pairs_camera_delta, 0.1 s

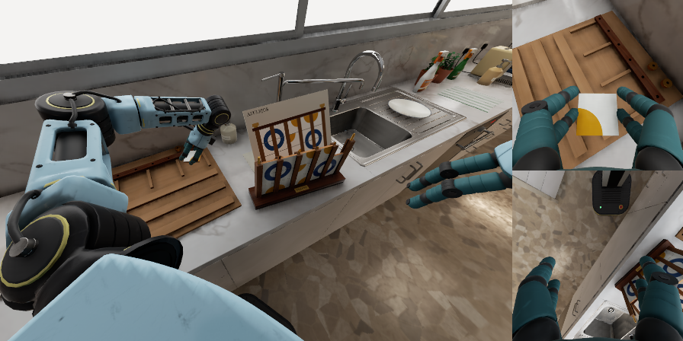R 306 60 246, 0 66 75, -85 -39 34, 112, tips 19 -66 131, 19 66 131, -19 66 131, -19 -66 131. L -253 -65 654, -61 53 58, -3 -75 66, 51, tips 18 34 131, 19 -33 131, -19 -35 131, -19 35 131. Base. Head 32 49. Camera 1531, 0 -66 -75

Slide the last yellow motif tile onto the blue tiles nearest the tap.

R: position x=+0 y=+0 z=+0 rotation rx=+0.0 ry=+0.0 rz=+0.0 index index_x=+0 index_y=+0 index_z=+0 middle middle_x=+0 middle_y=+0 middle_z=+0 | L: position x=+0 y=+0 z=-1 grip=+1 thumb thumb_x=+0 thumb_y=+0 thumb_z=+0 index index_x=+0 index_y=+0 index_z=+0 middle middle_x=+0 middle_y=+31 middle_z=-9 ring ring_x=+0 ring_y=-31 ring_z=-9 | base forward=-1 left=+2 turn_left=-0.6
